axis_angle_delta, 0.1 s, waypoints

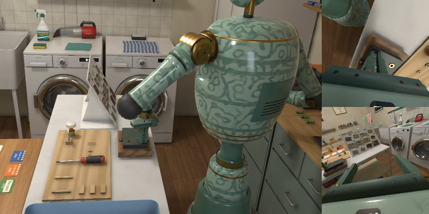R 332 -237 196, 80 58 -14, 58 -81 -1, 110. L 259 297 71, 0 0 -100, 21 98 0, 8. Base. Camera -981 1098 910, 74 -53 -41, -56 -83 6

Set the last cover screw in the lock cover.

right position: -0.1 0.0 0.1
left position: 0.0 0.2 0.1; rotation: 0.90 -0.18 0.41 0.4; gripper: 1.6
base: 0.0 0.0 0.0
